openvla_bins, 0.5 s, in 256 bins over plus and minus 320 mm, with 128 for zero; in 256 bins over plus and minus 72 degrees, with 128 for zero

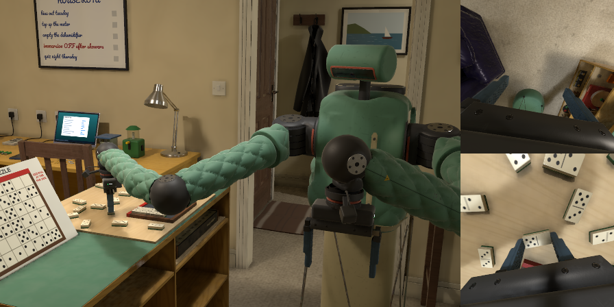R -457 204 1847, -1 98 22, -29 -21 93, 53. L 209 213 925, -1 97 22, -93 -9 35, 110. Base. Camera 652, 1 -98 -22

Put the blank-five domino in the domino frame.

147 116 124 128 177 140 104 128 128 128 128 128 128 255 128 128 128
